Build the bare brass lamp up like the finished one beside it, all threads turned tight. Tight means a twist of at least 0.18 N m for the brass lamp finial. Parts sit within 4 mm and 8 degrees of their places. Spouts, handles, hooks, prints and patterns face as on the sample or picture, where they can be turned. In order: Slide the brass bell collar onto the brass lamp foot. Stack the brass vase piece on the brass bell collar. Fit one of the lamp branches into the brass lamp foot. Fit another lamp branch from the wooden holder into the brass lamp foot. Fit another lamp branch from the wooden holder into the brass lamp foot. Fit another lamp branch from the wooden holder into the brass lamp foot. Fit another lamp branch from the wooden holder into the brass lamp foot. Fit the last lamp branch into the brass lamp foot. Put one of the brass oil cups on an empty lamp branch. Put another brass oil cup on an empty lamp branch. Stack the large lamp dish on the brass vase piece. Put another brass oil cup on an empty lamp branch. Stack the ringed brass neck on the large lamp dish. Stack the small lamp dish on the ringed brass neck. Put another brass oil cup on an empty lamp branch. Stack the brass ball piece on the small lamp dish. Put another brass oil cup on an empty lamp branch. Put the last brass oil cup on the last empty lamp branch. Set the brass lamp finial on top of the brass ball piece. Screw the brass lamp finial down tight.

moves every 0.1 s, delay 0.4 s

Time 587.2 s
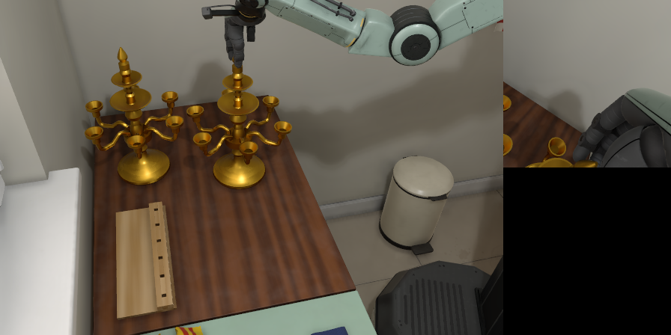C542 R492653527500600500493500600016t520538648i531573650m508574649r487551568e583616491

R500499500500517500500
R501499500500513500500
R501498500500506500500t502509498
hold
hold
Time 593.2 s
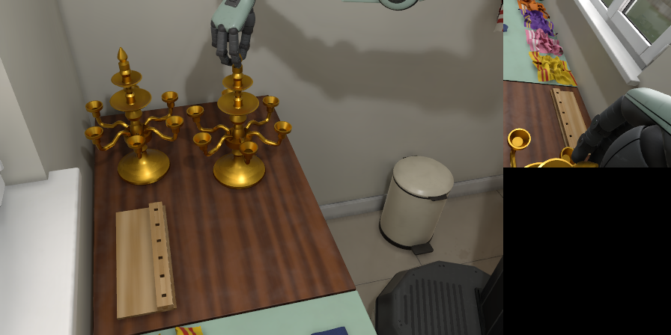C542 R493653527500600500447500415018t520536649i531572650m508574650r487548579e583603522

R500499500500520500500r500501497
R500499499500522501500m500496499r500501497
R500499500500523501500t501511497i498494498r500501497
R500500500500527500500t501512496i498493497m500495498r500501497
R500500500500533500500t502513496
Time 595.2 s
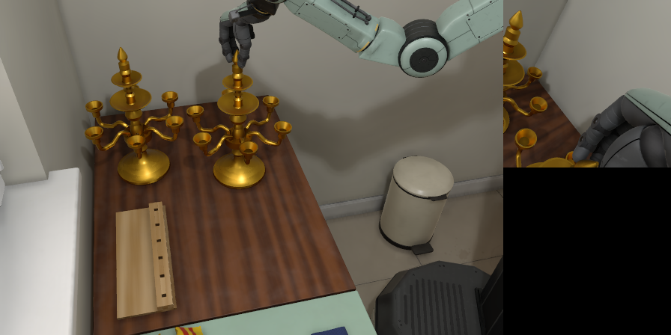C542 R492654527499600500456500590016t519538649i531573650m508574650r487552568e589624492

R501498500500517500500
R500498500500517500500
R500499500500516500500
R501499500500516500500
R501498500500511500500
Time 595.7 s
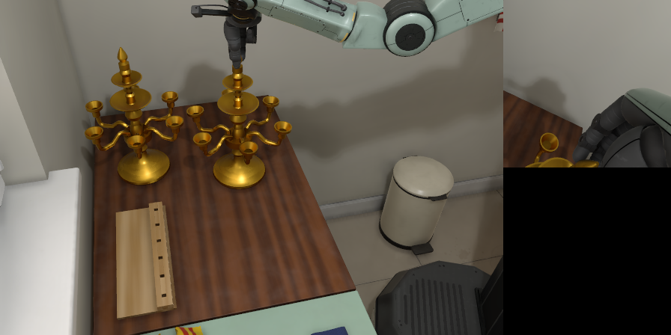C542 R492654527500600500507500600016t520538649i531573650m508574650r487552568e579609490

hold
hold
hold
hold
R501499500500499500500t501508498i499495499m500497499
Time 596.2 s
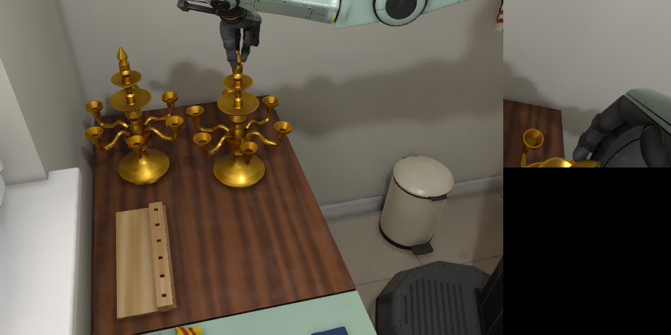C542 R492654527500600501533499595016t520538649i531573650m508574650r487552568e572595491

R501499500500497500500t500501500i500499500m500499500
R501499500500492500500t500499500i500501500m500501500
R501499500500486500500
R500500500500481500500t499500500i500501500m500501500
R500500500500478500500t499499500i500501500m500501500
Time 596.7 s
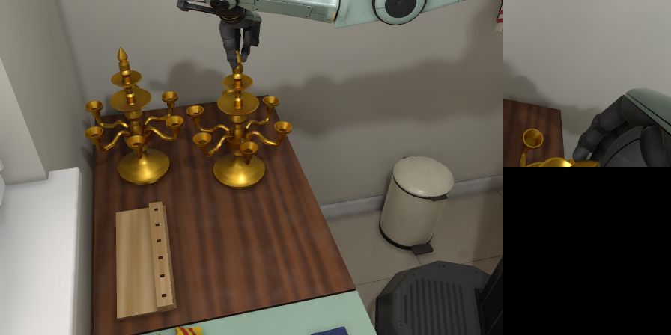C542 R492653527500600500530500595017t520537649i531573650m508574650r487552568e573597491

R501500500500477500500t499496500i500504500m500505500
R501500500500476500500t500495500i500505500m500506500r500498505
R501501500500472500500t500497500i500505500r500497508
R500501500500466500500r500497508
R500501500500463500500r500499506
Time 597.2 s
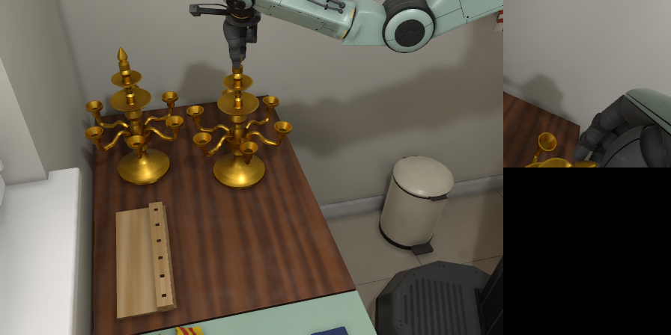C542 R492653527500600500494500600023t519534649i531576650m508576650r487552568e582615491

R501500500500462500500r500500504
R501500501499462500500
R500500501499462500500
R500500501499462501500r500500501
R500501500499462501500
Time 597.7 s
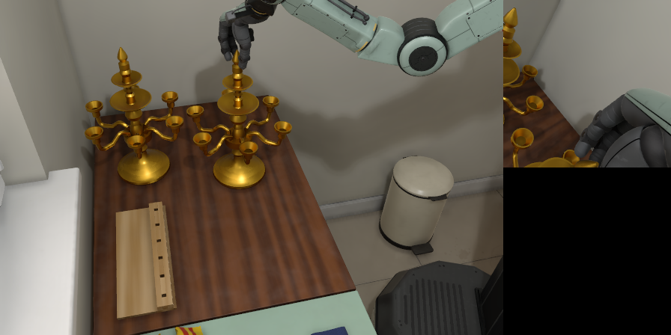C542 R493653527501600501435500576031t519531649i531581650m508581650r487549578e594629495

R500501500499463500500
R499500501499462500500
R499500501499462499500
R500500501499462499500
R500500501499462500500
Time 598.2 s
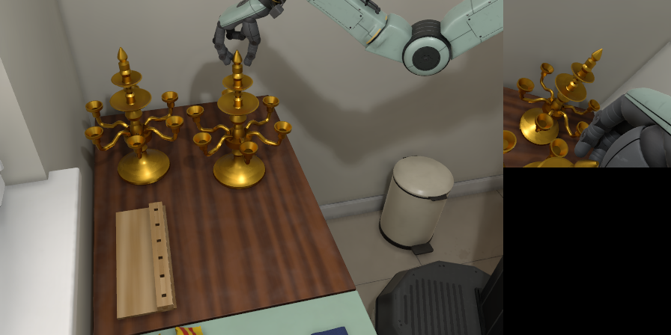C542 R493653527500600501401500513031t519531649i531581650m508581650r487549580e599632505

R500500500499464500500
R500499500499470499500
R500499500499476499500
R500500500499478499500
R500500500500478500500
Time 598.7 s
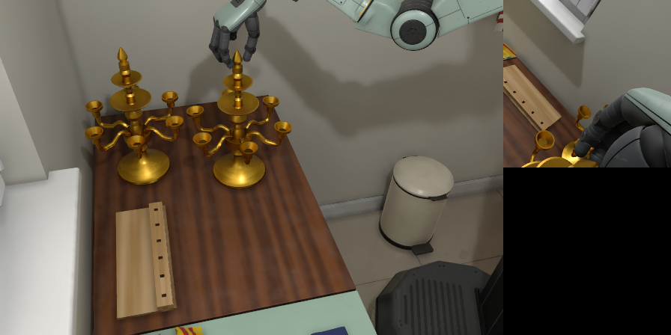C542 R493654527499600501417500444031t519531649i531581650m508581650r487549580e592620516

R500499500500484500500
hold
R501499500500499500500
hold
Rt500502500i500499500
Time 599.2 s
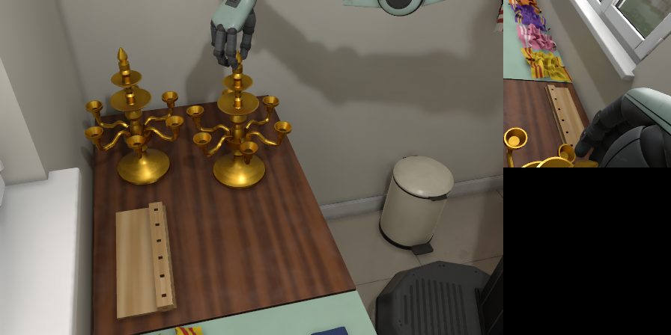C542 R492653527500600501447500415031t519531649i531581650m508581650r487549580e583603522

Rt500505500i500495500m501496500
Rt500506500i500494500m501495500
Rt500506500i500494500m500495500
Rt500505500i500494500m500495500
Rt500500499i500494500m500495500
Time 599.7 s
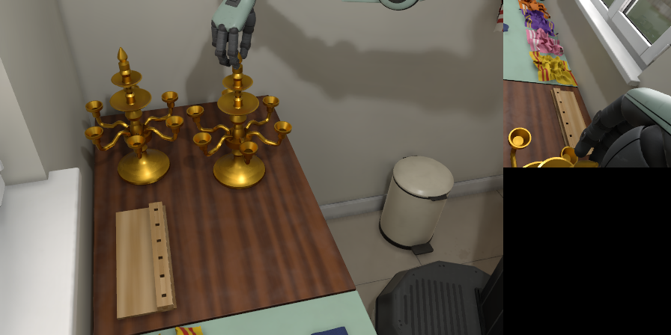C542 R493653527500600501448500415027t520533649i531579650m508580650r487549580e583603522

Rt500502499i499498499m500499499
Rt501508498i499497499m500498499r500500499
R500500500t501514497i499495498m500497498r500500496
Rt501516496i499493498m499495498
Rr500500496
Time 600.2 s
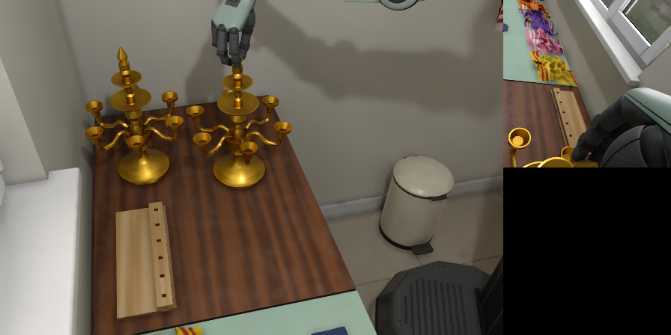C542 R493653527500600501448500415019t519535649i531573651m508574650r487549580e583603522

R499500499500506500500m500494498r500500497
R499500499500515500500m500494498r500500497
R500499500500521500500t502514496r500500497
R500499500500523500500r500501497
R499500500500523501500
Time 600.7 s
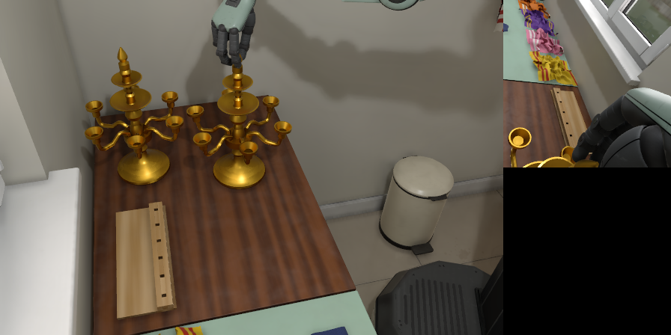C542 R493653527500600500445500417016t519538649i531573650m508574650r487549574e584605521

R500500500500528501500r500501497
R500500500500534500500
R499500499500536500500
R499500499500537500500r500501498
R500500500500537500500
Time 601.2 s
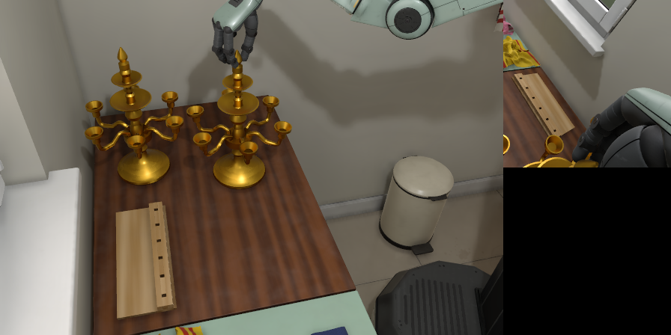C542 R493653527500600500413500450016t519538649i531573650m508574650r487550570e593621516

R500500500501537500500
R499499500501537500500
R500499500501537500500
R500500500501537500500
R499500500500538500500
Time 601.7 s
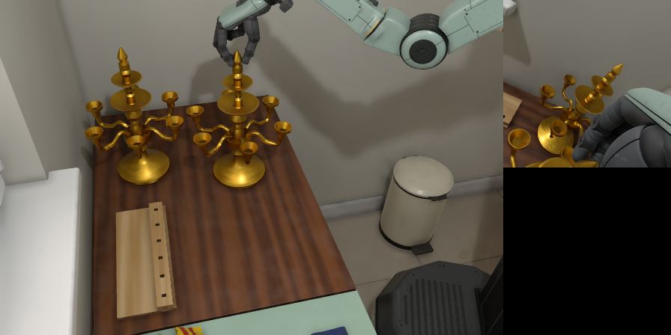C542 R493653527500600500402500518016t519538649i531573650m508574650r487551567e599632505

R500499500500539500500
R500499500500538499500
R500499500500537499500
R500499500501536500500
R500499500501533500500
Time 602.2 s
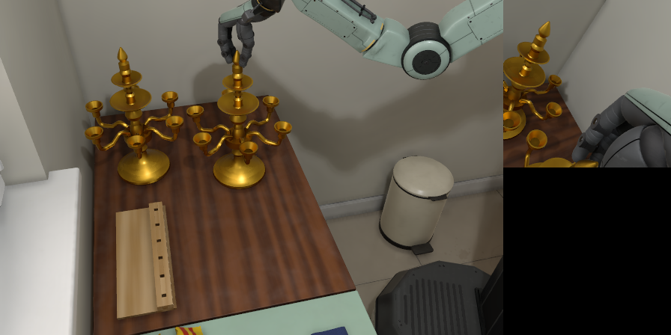C542 R493653527499600500439500579016t519538649i531573650m508574650r487551567e594629495

R501499501500525500500
R500499501500519500500
R500499500500517499500
R501499500500516500500
R501499500500516500500
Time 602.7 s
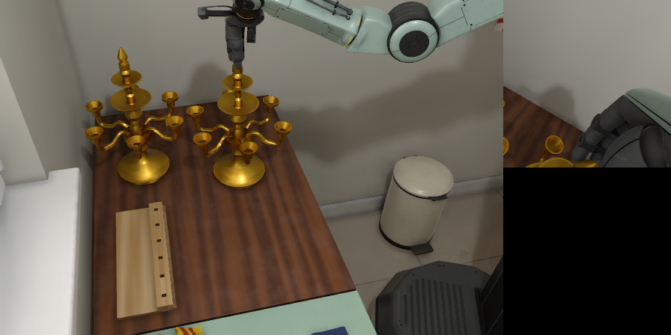C542 R492654527499600500498500600016t519538649i531573650m508574650r487551567e582614491

R501499500499516500500
R501499500499510500500
R501499500500503500500
hold
hold
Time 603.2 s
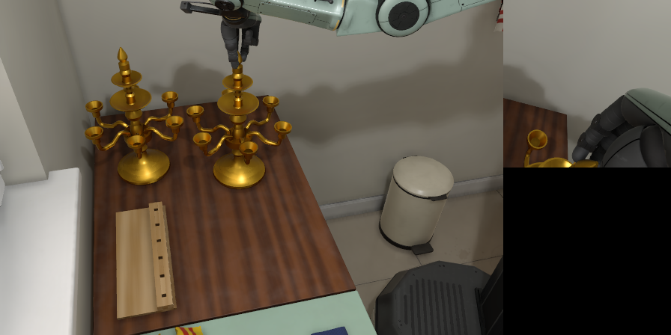C542 R492654527500600500530500595016t519538649i531573650m508574650r487551567e573598491

R501499500500499500500t501508499i499496499m500497499
R501499500500497500500t500501500i500499500m500499500
R501500500500492500500t500499500i500501500m500501500
R501500500500486500500
R500500500500481500500t500500499i500501500m500501500
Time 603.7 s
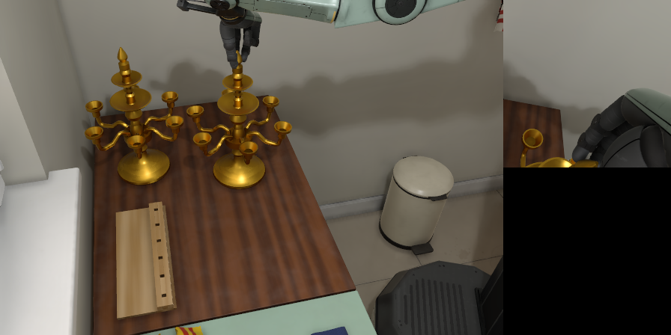C542 R492653527500600501532500595017t519538649i531573650m508574650r487551567e573596491

R500500500500477500500t500499500i500501500m500502500
R501500500500476500500t499496500i500504500m500505500
R501500500500476500500t499494500i499507500m500507500r500498505
R500501500500472500500t500496500i499505500m500504500r500499506
R500501500500467500500t500499500m500501500r500499506
